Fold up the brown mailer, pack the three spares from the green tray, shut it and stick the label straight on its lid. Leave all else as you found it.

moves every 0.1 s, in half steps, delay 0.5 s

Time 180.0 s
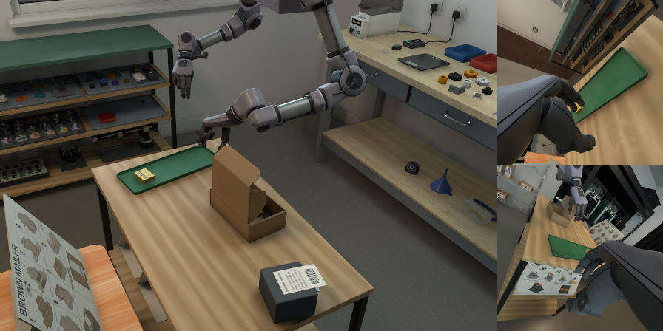C533 R445709697500597475499475403047t515516625i523578626m505578626r489540566l473538559e506651775 L476709592472591470579505439054t515488624i524419625m505419625r489460566l473462559e583649603

L399530500500510500500
L395532502500510500500
L395530502500508500500
L399530500500508500500
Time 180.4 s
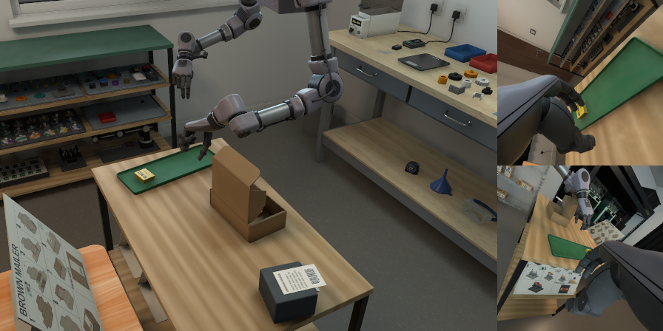C533 R445709697500597475500475403047t515516625i523578626m505578626r489540566l473538559e506650775 L458714593470591472576505436054t515488624i524419625m505419625r489460566l473462559e567657608

L404528500499508502500
L439516501
L482506501500502500500
hold
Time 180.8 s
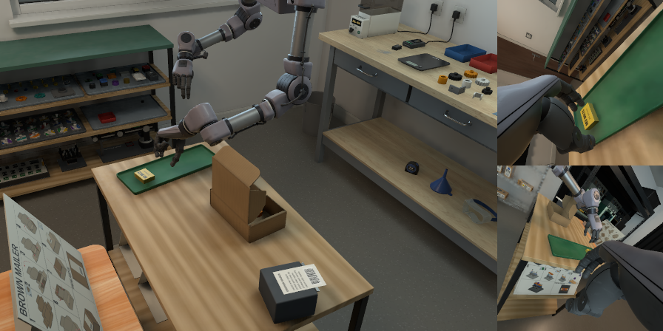C533 R445709697500597475500475403047t515516625i523578626m505578626r489540566l473538559e506650775 L433722593468591475571505430054t515488624i524419625m505419625r489460566l473462559e536660610

hold
hold
hold
hold
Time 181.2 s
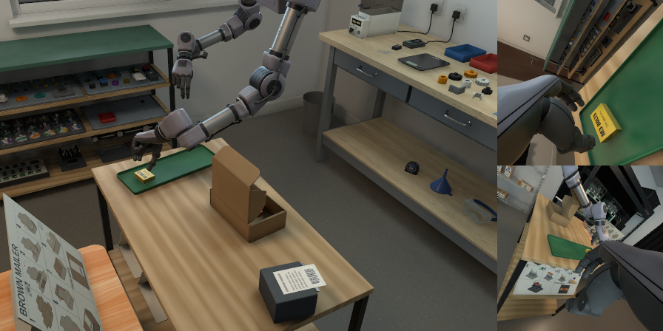C533 R445709697500597475500475403047t515516625i523578626m505578626r489540566l473538559e506650775 L419726593467591476568505427054t515488624i524419625m505419625r489460566l473462559e520656609

L501500498
hold
hold
hold
Lt500503500i500496500m500497500
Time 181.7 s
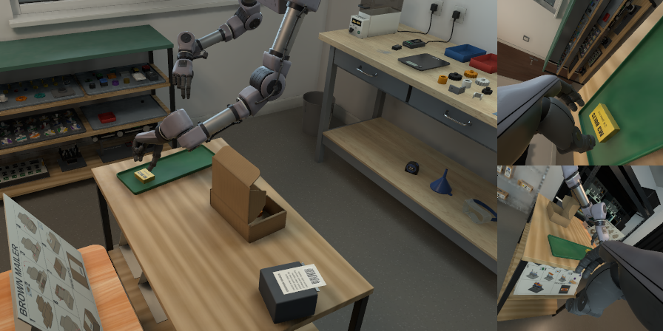C533 R445709697500597475500475403047t515516625i523578626m505578626r489540566l473538559e506651775 L420726593467591476568505427054t515488624i524419625m505419625r489460566l473462559e520656609

Lt500507500i501493500m500493500
Lt500510500i501490500m500490500
Lt500511500i501490500m500489500
Lt500509500i501491500m500491500
hold
Li500498500
hold
